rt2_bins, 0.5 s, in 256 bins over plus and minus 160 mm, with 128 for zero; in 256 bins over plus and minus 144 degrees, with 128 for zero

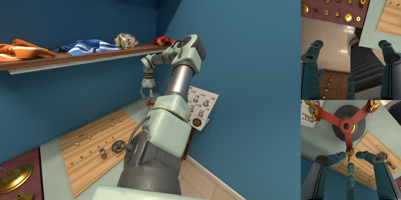R 111 -719 255, 0 0 -100, 56 83 0, 29, tips 0 -22 147, 20 11 146, -19 11 146. L 451 -29 325, 0 0 -100, 0 -100 0, 142, tips 0 82 147, 71 -41 147, -71 -41 147. Base. Head -84 32. Camera 33 -93 635, 9 -84 -53, -99 -10 0

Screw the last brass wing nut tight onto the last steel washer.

0 125 124 128 128 128 181 204 128 128 128 128 128 128 128 128 128 128 128 128 128 128 128 0 128 128 128 128 128 128 128 128 128 128 128 128 128 128
